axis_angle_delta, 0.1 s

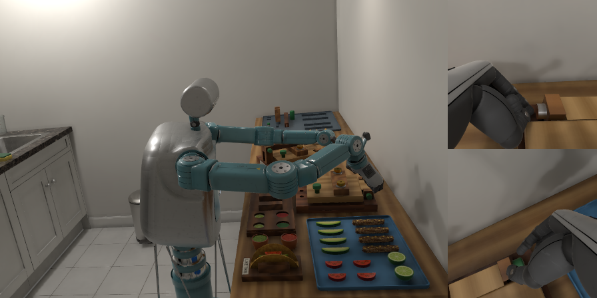R 717 -154 101, 17 70 -69, 50 -67 -55, 9, tips 15 31 123, 16 67 124, 6 44 74. L 747 27 53, 0 -67 -74, -99 -8 7, 0, tips 21 -44 80, 18 -48 125, 6 -44 75. Base. Camera 228 -1480 734, -2 95 -31, 99 -2 -11

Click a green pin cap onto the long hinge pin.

right position: 0.5 -0.4 -0.7; rotation: 0.12 -0.30 0.95 15.3; gripper: 1.0; thumb: 0.1 0.5 -0.2; index: 0.1 -0.7 -0.2; middle: 0.0 0.0 0.0
left thumb: 0.1 -0.1 0.1; index: 0.0 -0.1 0.0; middle: 0.0 0.0 0.0
base: 0.0 0.0 0.0
